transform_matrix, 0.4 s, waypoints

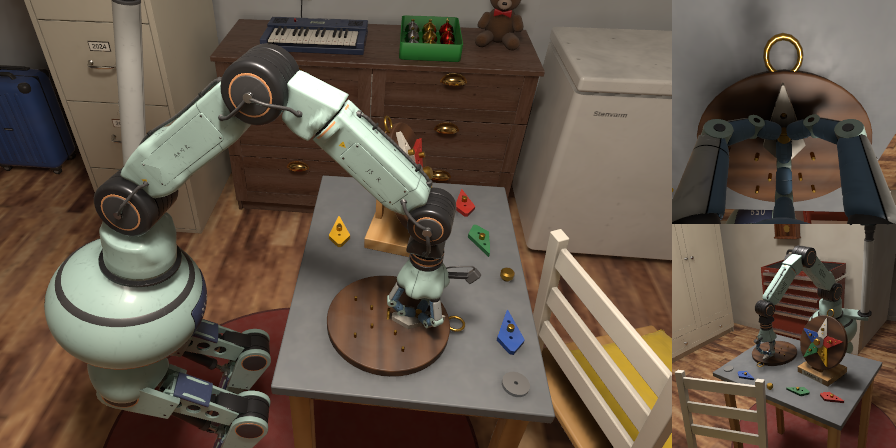R 496 -183 31, 0 -1 -100, -61 -79 0, 9, tips 0 -12 132, 11 6 132, -11 6 132. Base. Camera 281 -844 828, 6 77 -64, 100 -8 0
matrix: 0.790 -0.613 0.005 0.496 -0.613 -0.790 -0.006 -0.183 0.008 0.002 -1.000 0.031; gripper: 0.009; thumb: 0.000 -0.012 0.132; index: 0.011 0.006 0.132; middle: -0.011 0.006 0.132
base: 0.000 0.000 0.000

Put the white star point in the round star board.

matrix: 0.799 -0.602 0.009 0.495 -0.602 -0.799 -0.003 -0.182 0.009 -0.003 -1.000 0.044; gripper: 0.019; thumb: 0.000 -0.019 0.132; index: 0.016 0.009 0.132; middle: -0.017 0.009 0.132
